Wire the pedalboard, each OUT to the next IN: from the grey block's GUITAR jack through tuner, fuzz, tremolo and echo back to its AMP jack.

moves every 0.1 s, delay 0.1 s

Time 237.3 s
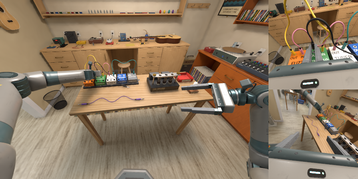C542 R559588330417542536533487593128e633627259 L405621445488545588599500514012e372560317

L500522499
L501520500
L501520499
L501520498
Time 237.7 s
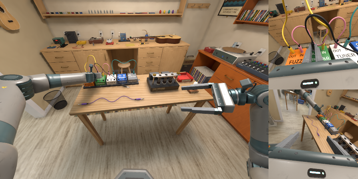C541 R559587330416542536533487593128e633627260 L404625446487544589599500514012e373563319

L500522498
L500522498
L501517499
L501511499
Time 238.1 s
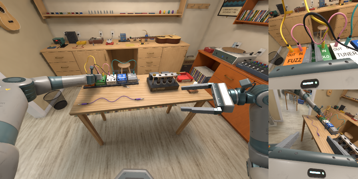C541 R559587331416542536533487593128e633627260 L404627446487543589599500514012e373565319

L501504499
L501497499
L501495498
hold
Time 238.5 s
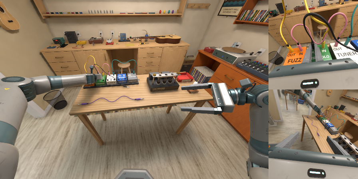C542 R559587330417542536533487593128e633627259 L404627445487546588599500514012e373564318

hold
hold
hold
hold
L501496499500500500512
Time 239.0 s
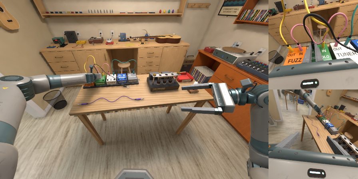C542 R559587330417542536533487593128e634627258 L405627445487546588599500514012e373563317

L501497498
L501493489e495495496
L502489477e486491489
L504479463500501497500e475486480
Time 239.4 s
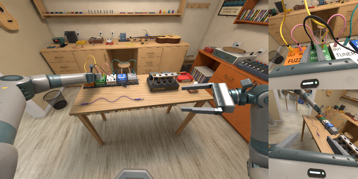C542 R559587330416542536533487593128e633627259 L405626442487547588599500514024e371562316

L508472452499501492500e468483473
L511469450497502482500e463481466
Re500500502 L515471452494504472500e463483462
L519474460490504465500e469482465
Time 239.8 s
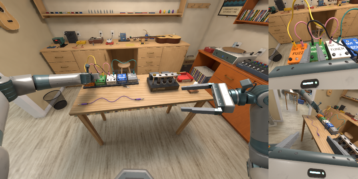C542 R559587330416542536533487593128e633627259 L409616426498550586598483512024e359556305

L524477466487504462500e477481472
L531481475483503463500
L537485481481502466500
L540490488479501469500
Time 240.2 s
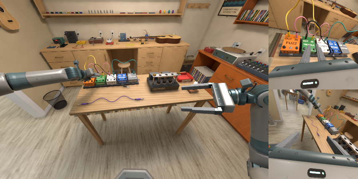C542 R559587330417542536533487593128e634627259 L418610417524560576583446516024e353549298

L541495493478500473500e514495517
L541499497476499475500e516512520
L545505498473497477500e524521529
L548510499469496478500e532519534
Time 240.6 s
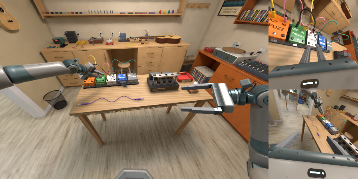C542 R559588330417542536533487593128e633627259 L432610416543568559563430535024e358550304

L550514501466495481500e544514543
L551517502464493484500
L551521502462492489500
L549525502464491493500
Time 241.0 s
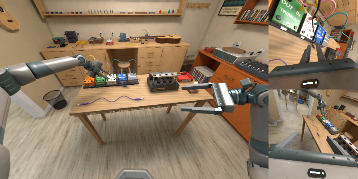C542 R559587330417542536533487593128e633627259 L447615417554576535547438563024e375554319

L545528502469491498500
L539529503478493500500
L530528502487495501500
L521523501494497501500
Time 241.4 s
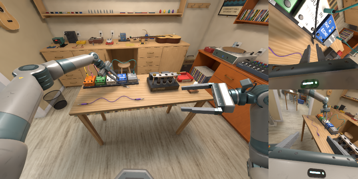C542 R559587330417542536533487593128e633627258 L463626418555583511538464585024e396559331

L512516501
L506510500
Le507502503
hold
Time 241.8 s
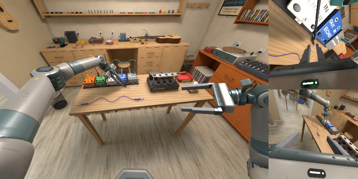C542 R559587330417542536533487593128e633627258 L467631418554583510537466587024e400561333

hold
hold
L499499499
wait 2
L498499499
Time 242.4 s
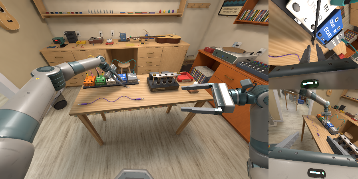C542 R559587330416542536533487593128e633627258 L467631419554583510537466586024e400561333

hold
hold
hold
L506507498500499500495
L513515497
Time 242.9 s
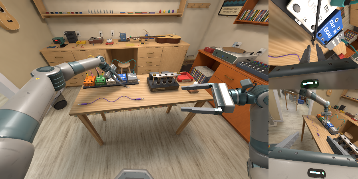C542 R559587330416542536533487593128e633627259 L467632419554583510536466587019e400561333

L517521497499499500500
L516522499500499500500
L512519500500499500500
L508514500
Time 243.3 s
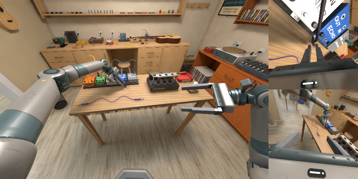C542 R559588330416542536533487593128e633627258 L472639418554584510536466587019e404566334

L505510500
L503507500
L502504500
hold
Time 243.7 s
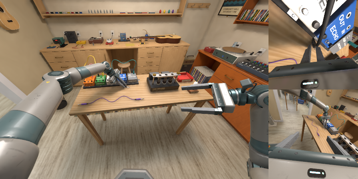C542 R559587330416542536533487593128e633627258 L474642419554584511535466587019e406568334

hold
hold
L499499499500500500481
hold
hold
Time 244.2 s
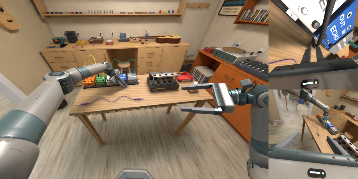C542 R559587330416542536533487593128e633627258 L474643419554584511535466587013e406568334

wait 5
L500499498
hold
hold
hold
L499487498
L499475499502500500500e495484500
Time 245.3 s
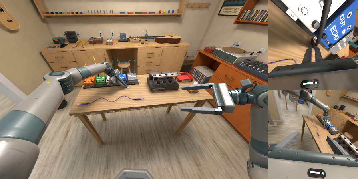C542 R559587330416542536533487593128e633627258 L474643419554584510535466587012e406568334

L498461501510503500500e481475496
L498455502519507501500
L498456504528510503500
L498459506533512506500
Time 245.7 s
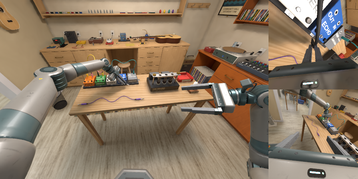C542 R559587330416542536533487593128e633627258 L474628420553582523541452577012e396558332

L498464510535511511500
L499466513535511515500e488465493
L499470517533509519500e502460498
L498473519531508523500
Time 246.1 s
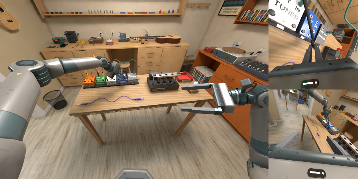C542 R559587330416542536533487593128e633627259 L473618424546576546557435550012e390546328

L497477523528507527500
L496480526525506530500
L495484529522505532500
L495487531520503534500e544488514
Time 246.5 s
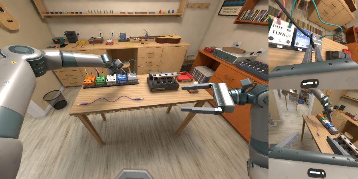C542 R559587330417542536533487593128e633627259 L472611434525569568583448522012e398536330

L494491532517502536500e553491516
L494494532514501538500e557499516
L493501532509500536500e557512516
L493509530506500531500e550526515
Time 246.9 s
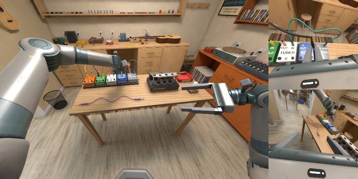C542 R559588330417542536533487593128e633627259 L470609445498561579598485513012e415535336

L494516524503499521500e536534511
L495521516501499512500
L496519508
L497513503
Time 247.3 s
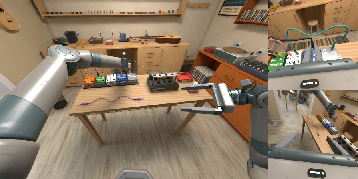C542 R559587330417542536533487593128e633627258 L469615452486558580599504514012e425544338

L498506500
hold
hold
L499500499
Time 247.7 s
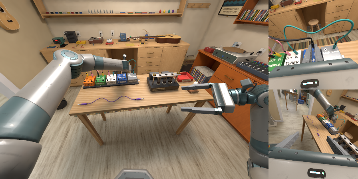C542 R559587330416542536533487593128e633627259 L469617453486558580599504514012e425546339

hold
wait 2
L499502498501500500500
L499505498
L498510498
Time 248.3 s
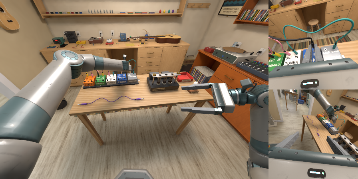C542 R559587330416542536533487593128e633627259 L469618452486558580599504514012e425547339

L498512499
L499515499
L499517499
L499518498
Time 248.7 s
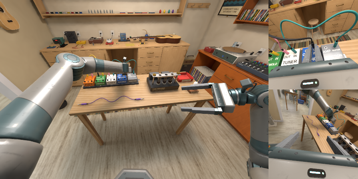C542 R559587330416542536533487593128e633627259 L468623453486557581599504514012e425550339

L499519498
L499520498e508512501
L499522498
L499523498
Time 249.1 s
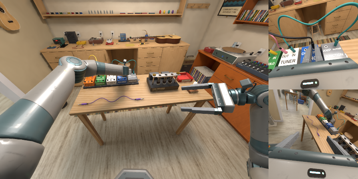C541 R559587330416542536533487593128e633627260 L468626454486555582599504514012e426553341

L499522498
L499516498497500500500
L499512498
L499505498
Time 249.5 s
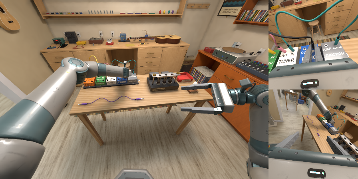C541 R559587331416542536533487593128e633627260 L468627454486554583599504514013e427555341

L499498498
L499496498
hold
hold
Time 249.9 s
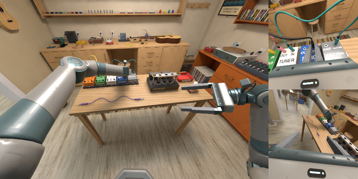C542 R559587330416542536533487593128e633627259 L469627452486557581599504514013e426553339

L499496498
hold
hold
L499497498500500500511
L499497497
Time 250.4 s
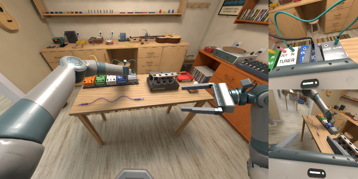C542 R559587330416542536533487593128e633627258 L469627452486558580599504514015e426552339

L500494488
L502488479500500499500
L505476466500500496500e479475496
L507467456500499492500e471469493
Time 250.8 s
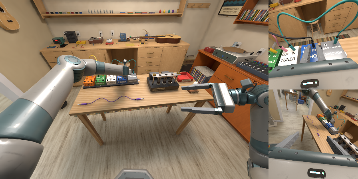C542 R559587330416542536533487593128e633627258 L469624448486558581599504514024e422548338

L508465453500498482500e458473489
L508468455499497471500e448485486
L507473460496496463500e442495483
L508477464493495460500
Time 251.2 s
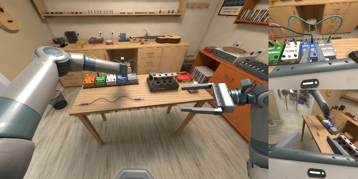C542 R559588330416542536533487593128e633627259 L472613433498559580597481517024e405541334

L509480465490495460500
L510484464488494461500e455512482
L511488463485494463500
L512491462482493464500
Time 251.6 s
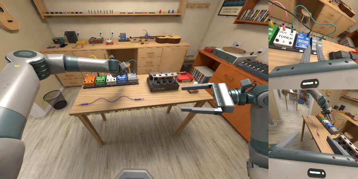C542 R559587330416542536533487593128e633627259 L476607420524564573573439530024e389544328

L513496461479493465500
L513500461477492467500e474514486
L513505461474491469500
L514508461472491472500
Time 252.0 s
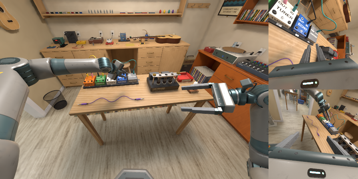C542 R559587330416542536533487593128e633627259 L481606407544568559541426554024e379549322

L514513462469491475500
L514515463468490477500
L514519464466489480500e499517500
L515521465465489483500e504516503
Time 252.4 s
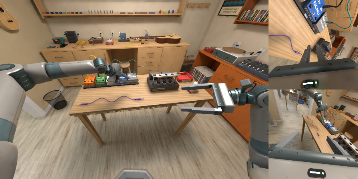C542 R559588330416542536533487593128e633627259 L486612394558571539513445582024e376555321

L515524466464489487500
L515526467464489490500
L515530469467489494500
L516533472473490496500
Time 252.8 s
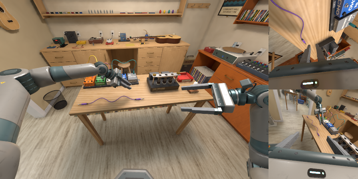C542 R559587330417542536533487593128e633627259 L491621383565575516495483598024e379560322

L515532478482493498500
L513528484490497500500
L509520491496499500500
L507513495
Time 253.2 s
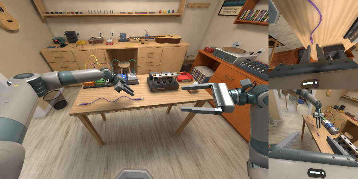C542 R559587330417542536533487593128e633627259 L496630378565576508489499599024e383566325

hold
hold
hold
hold
L508507500500499500500
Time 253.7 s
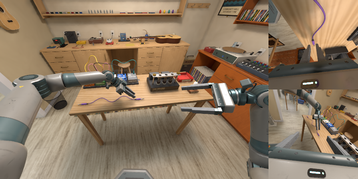C542 R559587330417542536533487593128e633627259 L497633377565576507489500599024e384567325

L516515501e516506508
L521522502
L520523502500499500500
L515520501
